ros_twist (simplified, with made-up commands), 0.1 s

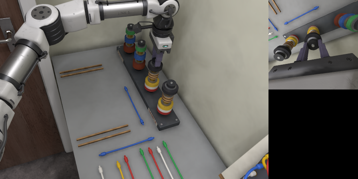R 857 -66 994, 0 -1 -100, 65 76 -1, 31. Base. Camera 251 -369 1555, 57 36 -74, 61 -79 8

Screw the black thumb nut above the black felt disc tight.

twist: {linear: {x: 0.000, y: 0.000, z: 0.000}, angular: {x: 0.02, y: -0.01, z: -1.99}}
gripper: {position: 0.021}
cmd_vel: {linear: {x: 0.000, y: 0.000}, angular: {z: 0.00}}
